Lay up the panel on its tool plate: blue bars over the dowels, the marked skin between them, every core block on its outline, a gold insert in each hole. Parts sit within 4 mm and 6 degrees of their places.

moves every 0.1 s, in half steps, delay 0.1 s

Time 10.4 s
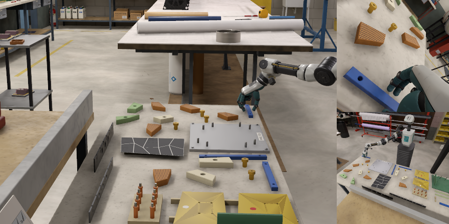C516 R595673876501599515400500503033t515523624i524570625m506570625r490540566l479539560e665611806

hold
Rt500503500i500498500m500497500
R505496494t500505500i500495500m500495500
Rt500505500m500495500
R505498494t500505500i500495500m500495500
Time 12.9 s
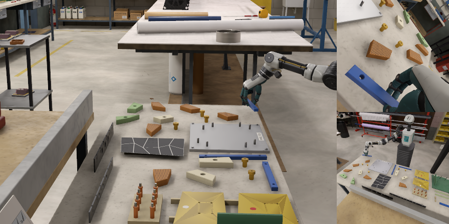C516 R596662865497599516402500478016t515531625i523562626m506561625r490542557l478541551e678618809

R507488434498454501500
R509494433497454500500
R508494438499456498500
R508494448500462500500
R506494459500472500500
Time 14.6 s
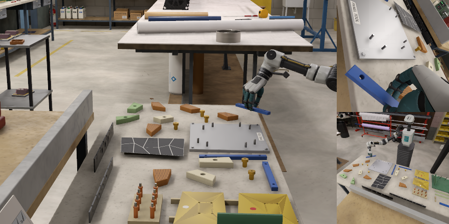C516 R592661842490599511425500433016t515531625i523562626m506561625r490542556l478542551e677620809

Rt500512497m499493497r500501500 B480489560
B477487568
B475486574
B474484579
B473483583
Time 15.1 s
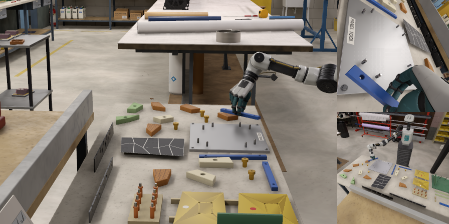C516 R574661816487599509442500418016t515531625i523562626m505561625r490543556l478542551e663620803

B473483584
B472483584
B473483584
B474484580
B475485575
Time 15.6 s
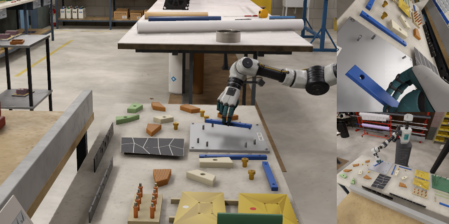C516 R559661778485599504469500405016t515531625i523562626m505561625r490543556l478542551e648620792

B477487569
B480488562
B483490552
B486492542
B489494532
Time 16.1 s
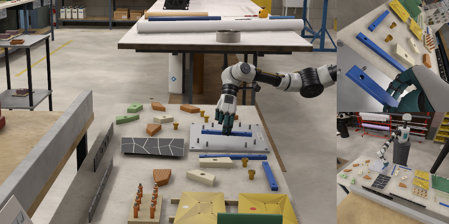C516 R556661748485599501491500400016t515531625i523562626m505561625r490543556l478542551e641620782

B493497520
hold
hold
hold
hold
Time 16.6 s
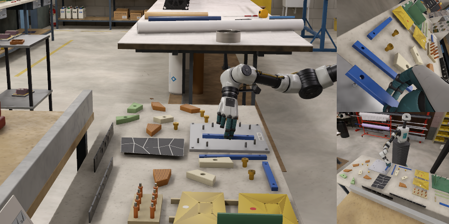C516 R556661741485599500496500400016t515531625i523562626m505561625r490543556l478542551e640620780

hold
Rt499511497
hold
hold
R499506498500498500500
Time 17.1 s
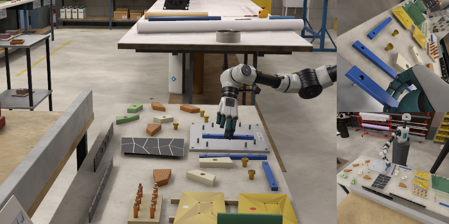C516 R556661741485599500496500400016t515531625i523562626m505561625r490543556l478542551e640620780

R496516498502496499500
R498518497502496499500
R500514497
R503512500
R506512501
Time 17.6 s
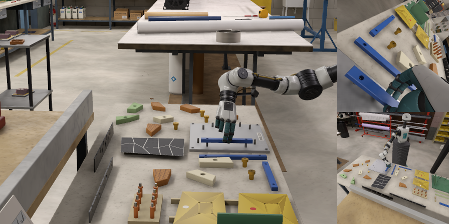C516 R555665741486599501498500400016t515531625i523562626m505561625r490543556l478542551e638620776

R504512499
R504512499t500509498i500497499m500495498
Rt500503499i500499499m500498499
R504500499t500499500i500501500m500501500
Rt500497500i500503500m500503500
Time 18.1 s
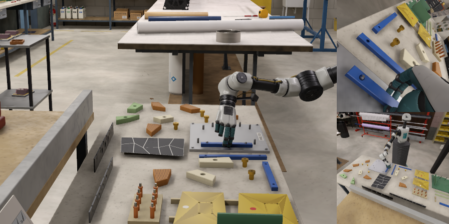C516 R555669741486599501498500400017t515530625i524562625m505561625r490543556l478542551e639621775

Rt500495500i500505500m500505500
Rt500495500i500506500m500506500r500498503l500499504
Rt500497500i500504500r500497504l500499503
Rm501502500r500498506l501498505
Rt500501500l500500503
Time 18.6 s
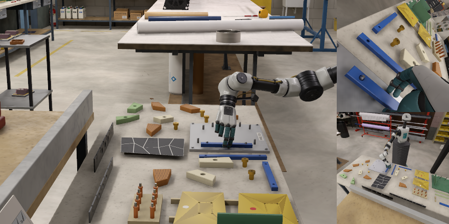C516 R555669741485599501498500400029t514524625i524568625m506568625r490541559l478540554e639621775

Rl500500503
Rr500500502l500500503
Rr500500502l501500502
Rr500500502
Rr500500502l501500501
R504482499
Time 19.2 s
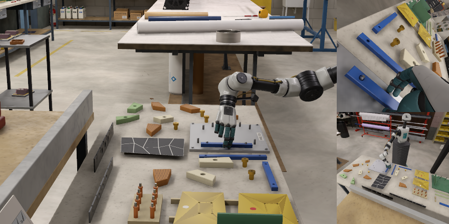C516 R555669741485599501498500400028t515525625i524569625m506568625r490540565l479540559e639621775

R507460495500504500500l500499501
R513448476500516500500
R527456444500536497500
R538472422499552496500t500498500i500502500m500502500
R543486411497558495500
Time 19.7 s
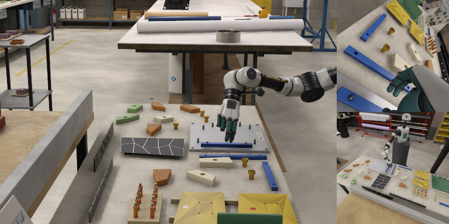C516 R559661732487599504477501403029t515525625i524569625m506569625r490540566l478539560e643625779

R542494410497560495500
R542496410497560495500
R540496411497560495500
R540496414497560495500
R540496411497560495500
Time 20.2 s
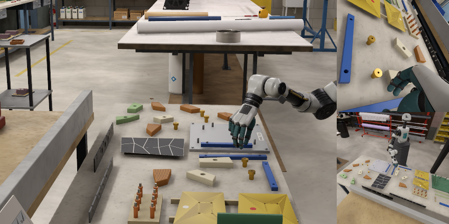C516 R569661710494600505432500427032t514523625i524570625m506570625r490540566l478539560e652640762

R541496412496560498500
R540496414496558498500
R541498415496558498500
R540496414496558498500
R541496415497560500500
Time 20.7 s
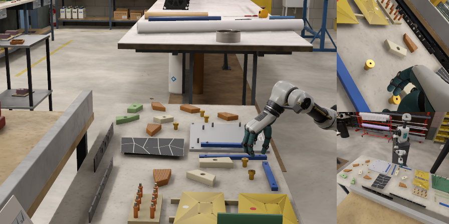C516 R579661687500600502405500469032t514523625i524570625m506570625r490540566l478539560e665645731

R536496423497554500500
R532496434497546500500
R521496453498532501500
R511496478
R505498497500504500500
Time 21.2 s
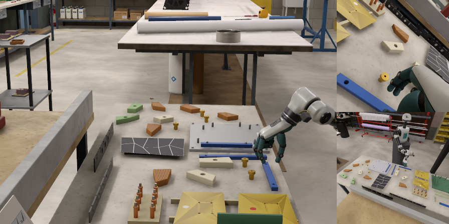C516 R585661673500600500400500502032t514523625i524570625m506570625r490540566l478539560e672640715

hold
hold
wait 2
R502496499
R500496500
hold
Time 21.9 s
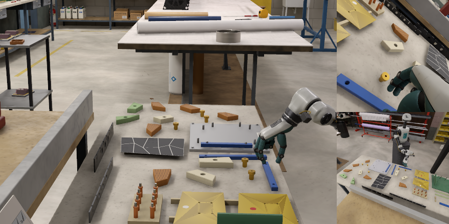C516 R585661673500600500400500503032t514523625i524570625m506570625r490540566l478539560e671640715

hold
hold
R503514498
R503532498
R504544499501500502500
R503540500
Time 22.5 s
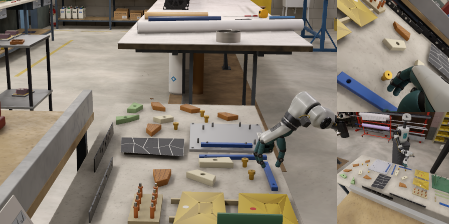C516 R585666673500600500400500503032t514523625i524570625m506570625r490540566l478539560e672641716

R503536500
R502528499
R503516500
R503504500
hold
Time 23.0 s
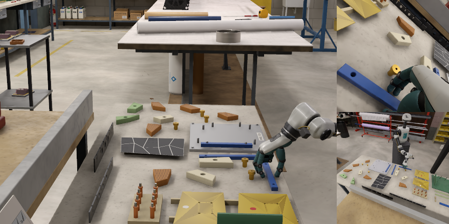C516 R585673673500600501400500503032t514523625i524570625m506570625r490540566l478539560e674643717

Rt501507500i500495500m500495500
hold
R503498500t500507500i500495500m500495500
Rt500506500i500495500m500495500
Rt500506500i500495500m500495500
Rt500507499i500495500m500497500
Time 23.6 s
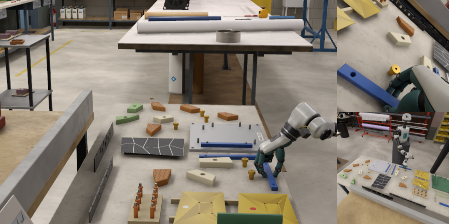C516 R585673673500600500400500503019t515530625i524564626m506564626r490540566l478539560e674643717

Rt500505498i500498499m500498499
Rt500510497i499497499m500496498r500500498l501500498
Rt501514495i499495498m499494497r500500497
Rm499495498l501500497
Ri499494498m499494498r500500497
Rm500494498r500500497l501500497
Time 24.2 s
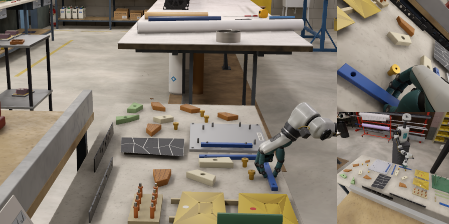C516 R585673673500600501400500503016t515532625i524563625m506563625r490540563l479539557e674643717

hold
Rr500500497l500500498
Rl500500498
hold
R500486500r500501498l500501498
R500468503
